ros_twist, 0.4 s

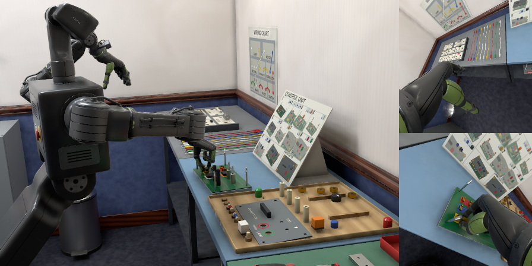R 507 121 31, -2 -7 -100, 97 -26 0, 0, tips 16 35 124, 17 52 125, 6 45 63, -10 43 56, -22 41 51. L 300 501 321, 0 0 -100, -94 -35 1, 96, tips 15 12 123, 21 -106 124, 4 -106 125, -13 -107 122, -28 -104 102. Base. Camera -176 -1339 579, 40 88 -25, 90 -42 -5

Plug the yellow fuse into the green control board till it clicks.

right_twist: {linear: {x: 0.000, y: 0.000, z: 0.000}, angular: {x: 0.00, y: 0.00, z: 0.00}}
right_gripper: {position: 0.015}
right_thumb: {thumb_x: -0.003, thumb_y: -0.021, thumb_z: 0.000}
right_index: {index_x: -0.006, index_y: 0.034, index_z: -0.002}
right_middle: {middle_x: 0.000, middle_y: -0.001, middle_z: 0.021}
right_ring: {ring_x: 0.000, ring_y: -0.004, ring_z: 0.016}
right_little: {little_x: 0.001, little_y: -0.004, little_z: 0.012}
left_twist: {linear: {x: 0.000, y: 0.000, z: 0.000}, angular: {x: 0.00, y: 0.00, z: 0.00}}
left_gripper: {position: 0.096}
left_thumb: {thumb_x: 0.000, thumb_y: 0.000, thumb_z: 0.000}
left_index: {index_x: 0.000, index_y: 0.000, index_z: 0.000}
left_middle: {middle_x: 0.000, middle_y: 0.000, middle_z: 0.000}
left_ring: {ring_x: 0.000, ring_y: 0.000, ring_z: 0.000}
left_little: {little_x: 0.000, little_y: 0.000, little_z: 0.000}
cmd_vel: {linear: {x: 0.000, y: 0.000}, angular: {z: 0.000}}
